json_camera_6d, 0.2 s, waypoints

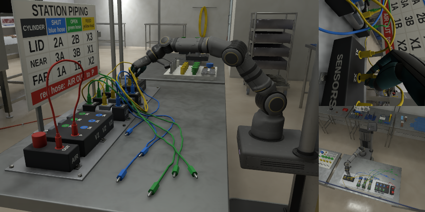R -120 -135 1311, -43 71 55, -77 3 -64, 0, tips 8 30 104, 13 49 106, 6 38 53. Base. Camera 357, 0 -95 -31
{"arm": {"position": [-0.120, -0.135, 1.311], "rotation": [0.469, 0.700, -0.539, -0.772, 0.027, -0.635], "gripper": 0.000, "thumb": [0.008, 0.030, 0.104], "index": [0.013, 0.049, 0.106], "middle": [0.006, 0.038, 0.053]}, "base": [0.000, 0.000, 0.000]}

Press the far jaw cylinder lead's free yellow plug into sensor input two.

{"arm": {"position": [-0.118, -0.123, 1.320], "rotation": [0.470, 0.698, -0.541, -0.774, 0.032, -0.632], "gripper": 0.000, "thumb": [0.016, 0.061, 0.088], "index": [0.020, 0.017, 0.087], "middle": [0.006, 0.038, 0.053]}, "base": [0.000, 0.000, 0.000]}
